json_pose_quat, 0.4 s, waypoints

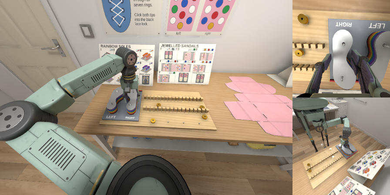R 637 107 84, -1 0 -100, -3 100 0, 57. Base. Head 3 45. Camera 237 4 497, 71 4 -71, 5 -100 0
{"arm": {"position": [0.637, 0.107, 0.084], "rotation": [0.004, 0.014, -1.000, 0.001], "gripper": 0.057}, "base": [0.000, 0.000, 0.000], "head": [0.051, 0.785]}

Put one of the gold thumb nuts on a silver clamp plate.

{"arm": {"position": [0.629, 0.098, 0.120], "rotation": [0.004, 0.088, -0.996, 0.001], "gripper": 0.040}}
